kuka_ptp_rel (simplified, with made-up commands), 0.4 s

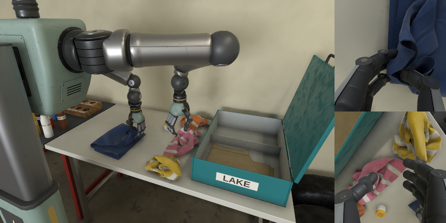R joints 97 70 -115 120 -73 -8 1, 406 -363 174, 0 -1 -100, -74 67 -1, 45, tips 0 -32 145, 23 31 147, 0 31 147, -23 31 147. L joints 77 -6 -113 69 -65 -5 75, 478 -75 47, 1 0 -100, 3 100 0, 5, tips 0 16 143, 23 5 144, 0 -7 146, -23 5 143. Torso joints 834. Base. Camera -393 -661 648, 83 38 -41, 41 -91 -1

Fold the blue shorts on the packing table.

R: GRIP(45.4)
L: PTP_REL {A1 -1.19, A2 3.20, A3 0.62, A4 2.44, A5 4.16, A6 -1.19, A7 -1.43}
L: GRIP(40.7)
L: SET_thumb({thumb_x 0.0, thumb_y 37.9, thumb_z 9.8})
L: SET_index({index_x 0.0, index_y -44.0, index_z 6.7})
L: SET_middle({middle_x 0.0, middle_y -34.2, middle_z 5.6})
L: SET_ring({ring_x 0.0, ring_y -42.5, ring_z 5.5})
